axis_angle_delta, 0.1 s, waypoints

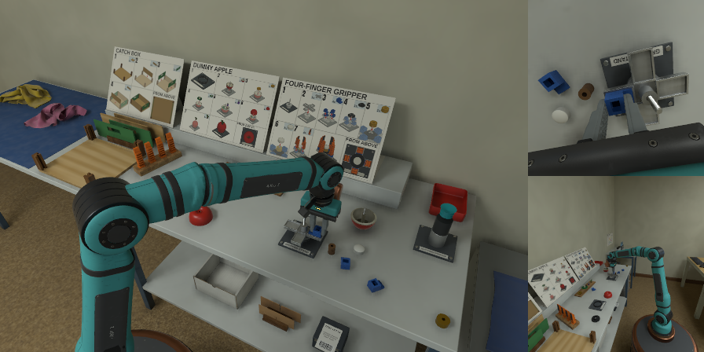R 590 451 68, 0 0 -100, -94 34 0, 25. Base. Camera 563 -353 891, -13 78 -61, 99 15 -3

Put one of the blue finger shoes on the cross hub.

position: -0.1 0.0 -0.1; rotation: 0.20 -0.51 -0.84 0.7; gripper: 0.0
base: 0.1 0.0 0.0
